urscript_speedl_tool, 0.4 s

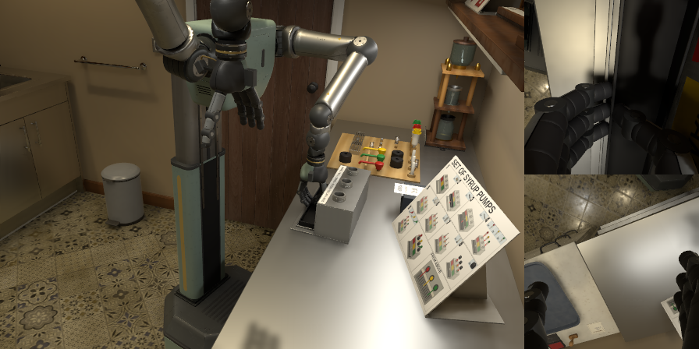R -54 307 825, 0 100 0, 57 0 82, 126, tips 0 -75 145, 23 74 147, 0 74 147, -23 74 147. L 197 726 1275, 0 100 4, 92 1 -38, 0, tips 0 8 144, 23 -7 146, 0 -7 146, -23 -7 146. Base. Camera 1626, 2 44 90, 100 -3 0

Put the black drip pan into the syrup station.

speedl(in_tool([0.001, 0.000, 0.000, 0.00, 0.00, 0.00]), a=5) # right
rq_move(0) # right
set_thumb([0.000, 0.000, 0.000]) # right
set_index([0.000, 0.000, 0.000]) # right
set_middle([0.000, 0.000, 0.000]) # right
set_ring([0.000, 0.000, 0.000]) # right
speedl(in_tool([0.002, 0.001, 0.014, -0.01, -0.08, 0.00]), a=5) # left
rq_move(255) # left
set_thumb([0.000, 0.000, 0.000]) # left
set_index([0.000, 0.000, 0.000]) # left
set_middle([0.000, 0.000, 0.000]) # left
set_ring([0.000, 0.000, 0.000]) # left
set_base([0.000, 0.000, 0.000])
